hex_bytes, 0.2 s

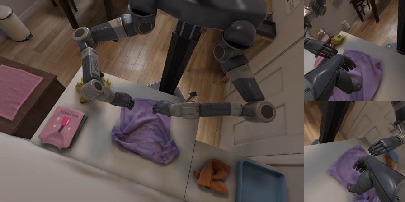R -109 733 307, -5 100 -2, 98 6 17, 51, tips 15 14 124, 21 80 125, 4 80 125, -13 80 121, -27 82 109. L 120 733 267, 4 100 -5, 81 -6 -59, 50, tips 15 -14 124, 21 -79 126, 4 -79 125, -13 -80 122, -28 -82 109. Base. Camera 1615, 7 91 41, 100 -7 0

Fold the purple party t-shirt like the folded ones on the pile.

8DC84E83B7B181493778C80080080080080080080080080080080080080080080091573983283682468A776800800800800800800800800800800800800800800800800800800
